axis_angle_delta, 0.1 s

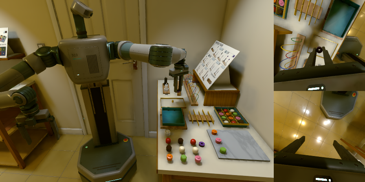R 465 -237 78, 0 0 -100, 0 100 0, 128. L 226 605 127, 1 1 -100, 22 -98 0, 27. Base. Camera 1152 160 635, -88 14 -45, 18 98 -6

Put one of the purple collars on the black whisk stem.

right position: 0.0 0.0 0.0; rotation: -0.63 -0.75 -0.21 0.1
left position: -6.8 0.7 0.1; rotation: -0.22 0.97 0.09 0.3; gripper: 0.0
base: 0.0 0.0 0.0
